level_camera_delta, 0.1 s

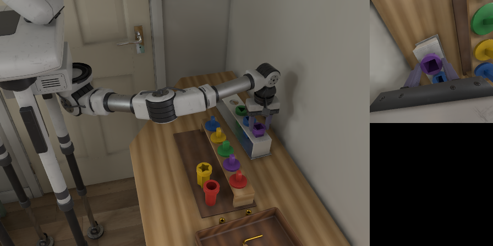R 268 827 975, 1 100 0, -99 1 -14, 50. Camera 943, -1 64 77, 100 1 0

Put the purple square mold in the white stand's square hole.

R500517500500500500494
